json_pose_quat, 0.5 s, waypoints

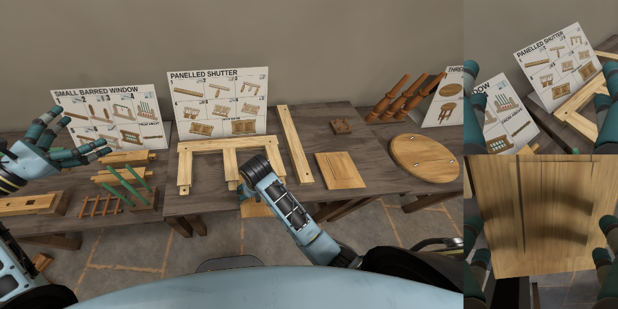R 360 -119 47, 6 -13 -99, 0 -99 13, 108, tips 19 -61 131, 19 63 131, -19 63 131, -19 -62 131. L 437 317 360, 80 -60 -7, -60 -76 -25, 112, tips 19 66 131, 19 -66 131, -19 -66 131, -19 66 131. Base. Camera 124 -5 676, 56 -6 -83, -10 -100 0
{"right": {"position": [0.360, -0.119, 0.047], "rotation": [0.065, 0.997, 0.001, 0.032], "gripper": 0.108, "thumb": [0.019, -0.061, 0.131], "index": [0.019, 0.063, 0.131], "middle": [-0.019, 0.063, 0.131], "ring": [-0.019, -0.062, 0.131]}, "left": {"position": [0.437, 0.317, 0.360], "rotation": [0.133, 0.658, -0.319, 0.668], "gripper": 0.112, "thumb": [0.019, 0.066, 0.131], "index": [0.019, -0.066, 0.131], "middle": [-0.019, -0.066, 0.131], "ring": [-0.019, 0.066, 0.131]}, "base": [0.000, 0.000, 0.000]}

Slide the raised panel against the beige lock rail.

{"right": {"position": [0.303, -0.133, 0.055], "rotation": [0.017, 0.975, 0.001, 0.220], "gripper": 0.079, "thumb": [0.019, -0.049, 0.131], "index": [0.019, 0.049, 0.131], "middle": [-0.019, 0.049, 0.131], "ring": [-0.019, -0.049, 0.131]}, "left": {"position": [0.436, 0.317, 0.361], "rotation": [0.132, 0.658, -0.320, 0.669]}}
